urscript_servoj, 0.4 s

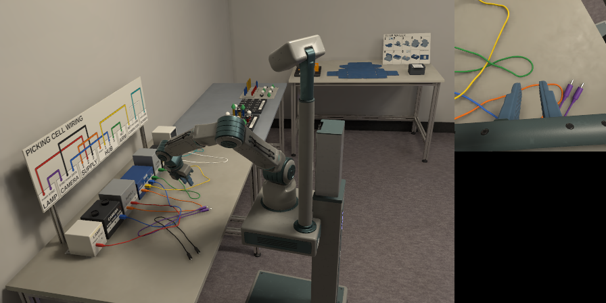R joints -74 43 -72 112 18 64 101, 456 74 113, -12 -43 -89, -96 27 -1, 25. Torso joints 483. Base. Camera -282 1405 980, 34 -83 -44, -94 -34 -8
servoj([-1.2942, 0.7543, -1.2618, 1.9512, 0.3077, 1.1129, 1.7585])
rq_move(198)
set_torso([0.483])
set_base([0.000, 0.000, 0.0000])

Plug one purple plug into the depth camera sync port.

servoj([-1.3666, 0.8592, -1.2745, 1.9791, 0.5299, 1.3404, 2.1910])
set_base([0.000, 0.000, -0.0002])
